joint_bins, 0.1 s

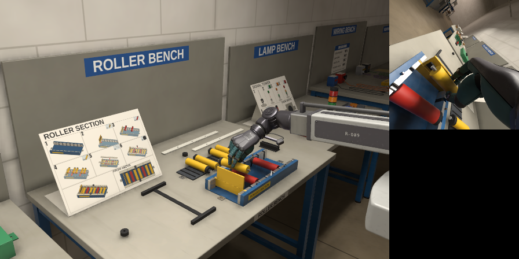R joints 1 83 52 56 -73 -111, 626 148 111, 34 25 -91, -4 97 25, 25, tips 15 25 122, 24 66 123, 6 65 122, -8 28 65, -17 31 57. Torso joints 694. Base. Camera -115 1110 704, 66 -66 -35, -70 -71 1

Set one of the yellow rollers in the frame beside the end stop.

129 125 127 130 129 126 28 128 128 128 128 128 128 128 128 128 128 128 128 128 128 128 128 128 128 128
